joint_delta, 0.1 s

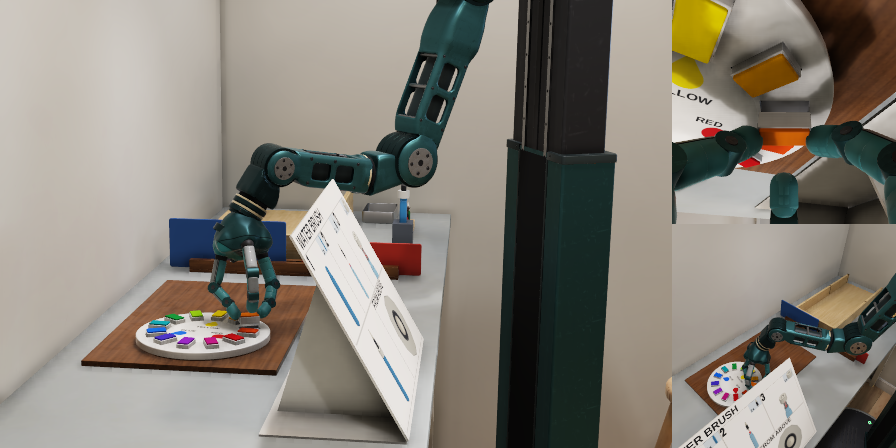R joints -14 15 85 -2 -65 -125, 517 183 59, 1 51 -86, -86 45 26, 29, tips 0 -24 152, 21 12 152, -17 10 150. Torso joints 731. Camera 887 1880 567, -28 -94 -21, -96 29 1

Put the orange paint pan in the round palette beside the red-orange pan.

R499501490499509503483t500506498i493496497m504498499
